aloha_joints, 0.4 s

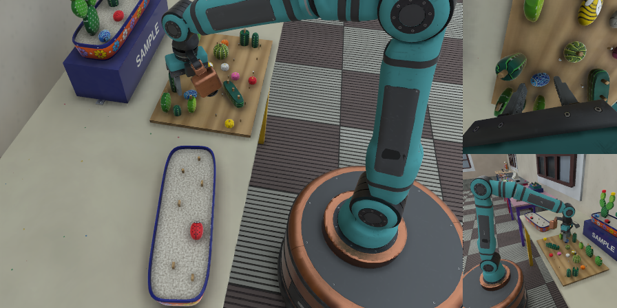R joints 17 6 110 0 64 -142, 654 -185 809, 0 0 -100, -82 -57 0, 55. Camera 375 655 1583, 11 -61 -78, -98 -18 0
[0.303, 0.097, 1.913, 0.004, 1.126, -2.476, 0.50]

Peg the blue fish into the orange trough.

[0.303, 0.110, 1.941, 0.003, 1.082, -2.510, 0.50]
